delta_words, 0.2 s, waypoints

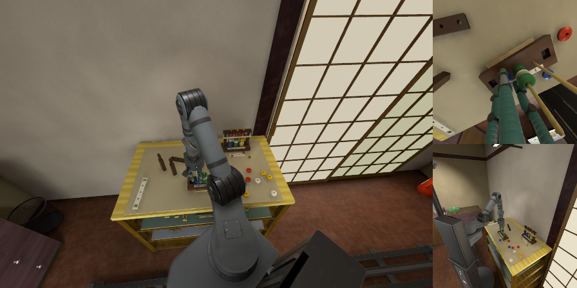R -112 796 521, 0 100 0, 96 0 30, 40. Base. Camera 866, 0 70 71, 100 0 0

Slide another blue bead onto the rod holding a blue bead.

R right 1 up 43 near 1 tipaway 0 B500500500
